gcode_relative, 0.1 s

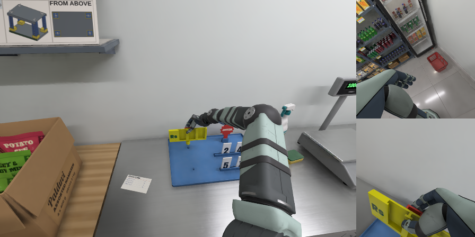R 540 -598 1059, 35 43 -84, 77 -64 -1, 19, tips 13 21 104, 17 52 106, 3 52 106, -11 52 103. L 201 474 1460, 36 5 -93, 83 -47 30, 81, tips 13 10 103, 18 -89 104, 3 -89 105, -11 -90 102. Base. Head -47 33. Camera 115 -68 1575, 57 -61 -55, -73 -68 0

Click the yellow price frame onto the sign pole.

T1 G91 G1 X-3.8 Y11.3 Z19.5 A0.0 B0.0 C0.0 S3.9
